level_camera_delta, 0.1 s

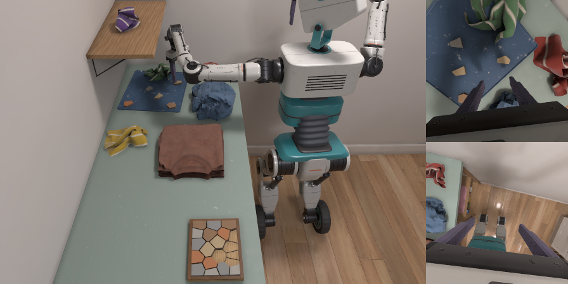R 459 685 1663, 0 100 0, 99 0 10, 128. L -179 974 1617, 1 100 -1, 65 0 76, 72. Base. Camera 1060, 0 67 74, 100 0 0

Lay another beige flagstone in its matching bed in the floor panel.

R500500500500500500500 L491525540501502502500 B500500500
